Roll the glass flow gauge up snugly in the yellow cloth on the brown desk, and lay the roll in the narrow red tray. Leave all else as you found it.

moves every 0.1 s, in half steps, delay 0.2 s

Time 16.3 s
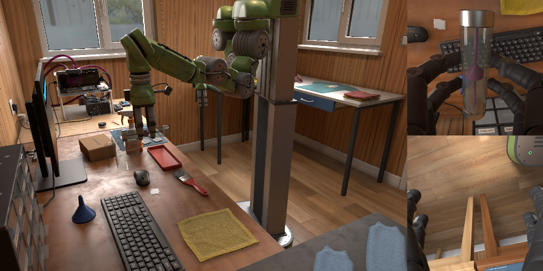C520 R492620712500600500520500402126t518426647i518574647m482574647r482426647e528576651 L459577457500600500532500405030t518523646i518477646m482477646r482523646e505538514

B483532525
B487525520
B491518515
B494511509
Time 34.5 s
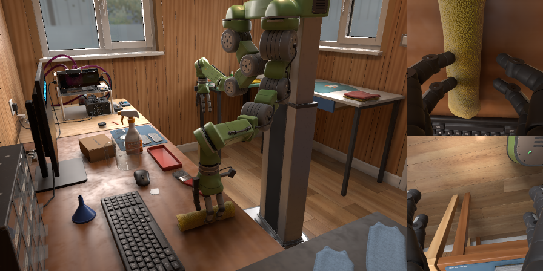C520 R495620689500600500531500405126t518426647i518574647m482574647r482426647e540576629 L501637444496599510541511409049t518533646i518468646m482468646r482532646e546578503

L497518517520500509500t500501501i500498501m500498501r500503501
Lm500497501
Li500496502m500496501r500504501
Lt500501500m500497500
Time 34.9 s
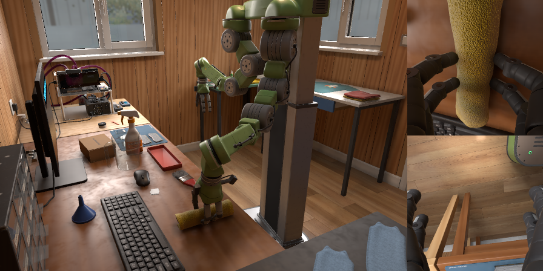C520 R495620689500600500531500405126t518426647i518574647m482574647r482426647e540576629 L499641448488595528539530413042t518530646i518471646m482471646r482529646e546578497

Lt500501500
Li500501500m500501500
Lt500499500i500501499m500501500r500499500
Lt500499500
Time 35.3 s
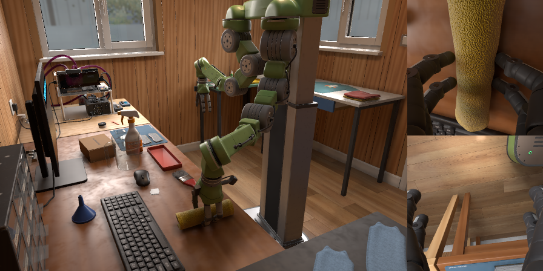C520 R495620689500600500531500405126t518426647i518574647m482574647r482426647e540576629 L499641449488595528539530413048t518532647i518468647m482468647r482532647e546578497

hold
L500498502t500501500r500501500
L499500504496500499500
L499504506494500499500t500495500i500505500m500505500r500494500
L499508506493500497500t500488500i500511500m500511500r500488500
L499506504t500488500i500512500m500512500r500487500
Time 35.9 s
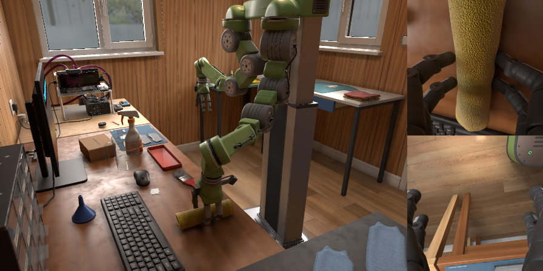C520 R496620689500600500531500405126t518426647i518574647m482574647r482426647e540576629 L499641449488596527539529413047t518532647i518469647m482468647r482532647e546578498

L501504504498500498500t500496499i500505499m500505499r500495499
Lt500489496i500516495m500516495r500485495
Lt500483494i500524492m500524492r500478492
Lt500482495i500525492m500525492r500476492
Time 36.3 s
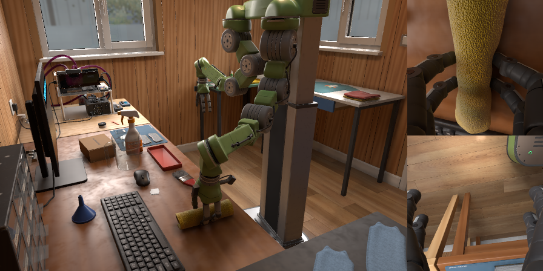C520 R496620689500600500531500405126t518426647i518574647m482574647r482426647e540576629 L499642449490597524540526412039t518527648i518472648m482472648r482526648e546579500

Lt500482494
hold
hold
L501470506
L498438514
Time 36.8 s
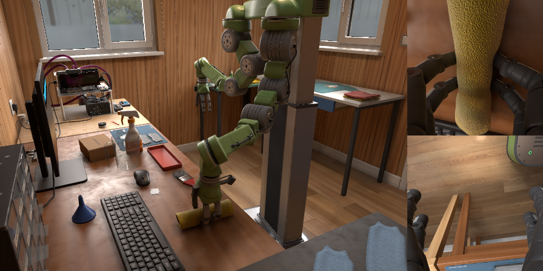C520 R495620689500600500531500405126t518426647i518574647m482574647r482426647e540576629 L499643449490597524540526412036t518526647i518474647m482474647r482525647e546579500

L490424538498510500500
L484428565498522500500
L479440586498530502500
L475454597498536500500
